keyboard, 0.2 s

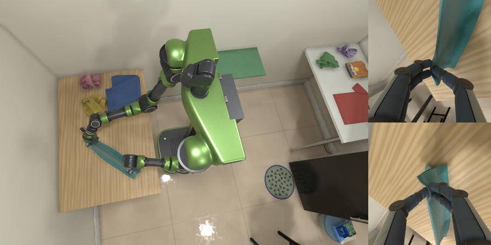R -522 1400 253, -15 97 -21, 55 26 79, 0, tips 0 -8 145, 12 7 146, -12 9 146. L -243 1400 62, -30 85 -44, 47 53 70, 0, tips 0 12 144, 12 -3 147, -12 -2 145. Base. Camera 1524, 8 95 29, 100 -9 0

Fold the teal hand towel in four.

R> a3 r6 s5 L> a3 r7 s5 k1 j1
